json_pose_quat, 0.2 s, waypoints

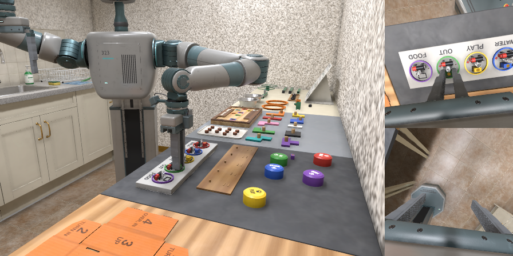R 442 -279 316, 0 0 -100, 0 -100 0, 128. L 591 277 37, 0 0 -100, -92 39 0, 19. Base. Camera 1415 323 387, -96 0 -27, 0 100 0
{"right": {"position": [0.442, -0.279, 0.316], "rotation": [0.000, -1.000, 0.000, 0.001], "gripper": 0.128}, "left": {"position": [0.591, 0.277, 0.037], "rotation": [0.001, -0.553, 0.833, 0.002], "gripper": 0.019}, "base": [0.000, 0.000, 0.000]}

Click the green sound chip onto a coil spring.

{"right": {"position": [0.441, -0.279, 0.315], "rotation": [0.001, -1.000, 0.000, 0.000]}, "left": {"position": [0.591, 0.277, 0.038], "rotation": [0.000, -0.557, 0.831, 0.002], "gripper": 0.034}, "base": [0.000, 0.000, 0.001]}
